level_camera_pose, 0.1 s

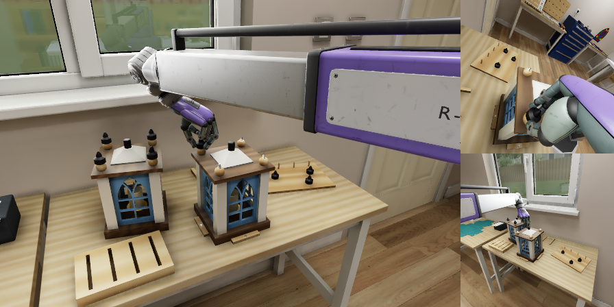R -74 324 712, 0 100 7, 100 1 -4, 17, tips 14 31 122, 24 64 123, 6 62 122, -8 29 64, -17 31 57. Base. Camera 550, 0 44 90, 100 -1 0
R481581428500600507600501496017t500500500i500500500m500500500r500500500l500500500 B500500500

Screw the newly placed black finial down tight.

R481581428501600507600500493002t504517494i498491498m500493497r500500499l501500501
